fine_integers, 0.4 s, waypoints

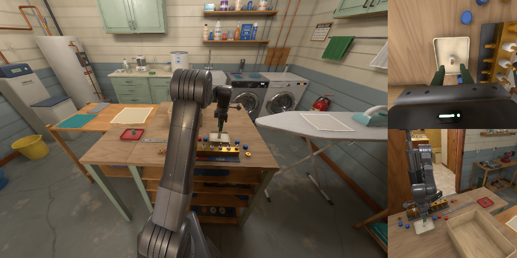R 479 -416 949, 0 0 -100, -92 39 0, 37. Base. Camera -86 -32 1415, 76 -28 -58, -35 -94 0
47945,-41582,94919,-17334,26180,9,3717,0,0,0

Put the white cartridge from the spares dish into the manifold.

47879,-41945,89570,-17369,26230,58,3717,-9,-15,0
